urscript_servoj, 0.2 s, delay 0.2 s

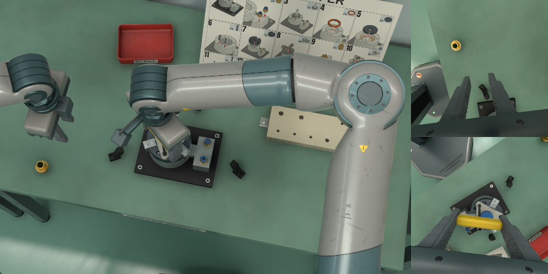R joints 110 6 -100 105 -73 77 -40, 478 85 210, 0 0 -100, 69 72 0, 79. L joints 107 59 -108 124 96 -83 -31, 494 304 159, 0 0 -100, 100 -8 0, 36. Torso joints 679. Base. Camera 119 -40 1328, 32 3 -95, 13 -99 1
servoj([1.9181, 0.0995, -1.7473, 1.8383, -1.2724, 1.3485, -0.6990]) # right
rq_move(98) # right
servoj([1.8731, 1.0217, -1.8762, 2.1653, 1.6705, -1.4416, -0.5330]) # left
rq_move(184) # left
set_torso([0.679])
set_base([0.000, 0.000, 0.0000])

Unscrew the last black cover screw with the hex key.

servoj([1.8355, 0.1091, -1.6586, 1.8360, -1.3328, 1.4453, -1.7485]) # right
rq_move(118) # right
set_base([0.000, 0.000, 0.0002])
